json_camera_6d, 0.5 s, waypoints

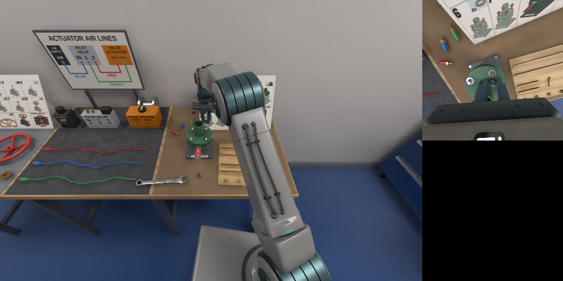R -25 -97 844, 0 66 75, 97 19 -17, 18. Base. Camera 741, 0 -66 -75
{"arm": {"position": [-0.025, -0.097, 0.844], "rotation": [0.257, -0.722, 0.642, 0.966, 0.195, -0.168], "gripper": 0.018}, "base": [0.000, 0.000, 0.000]}

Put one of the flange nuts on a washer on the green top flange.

{"arm": {"position": [-0.024, -0.077, 0.869], "rotation": [0.257, -0.723, 0.642, 0.966, 0.195, -0.167], "gripper": 0.000}, "base": [0.000, 0.000, 0.000]}
